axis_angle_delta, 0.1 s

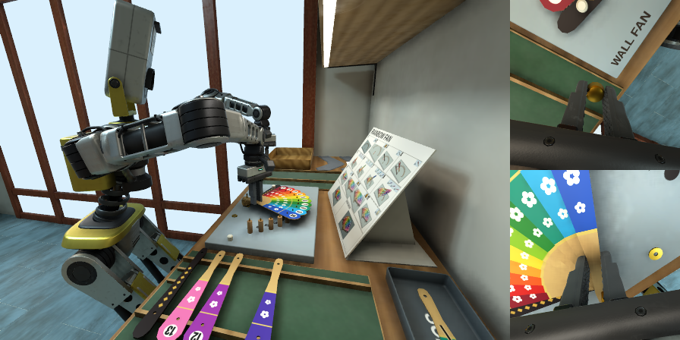R 431 -57 880, 0 0 -100, -76 -65 0, 15. L 482 198 938, 0 0 -100, -100 6 0, 20. Base. Camera 389 -778 1186, 6 96 -27, 100 -7 -4

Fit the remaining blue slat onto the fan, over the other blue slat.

right position: 0.0 0.0 0.0; gripper: 2.5
left position: 0.0 0.0 0.0; gripper: 0.0
base: 0.0 0.0 0.0
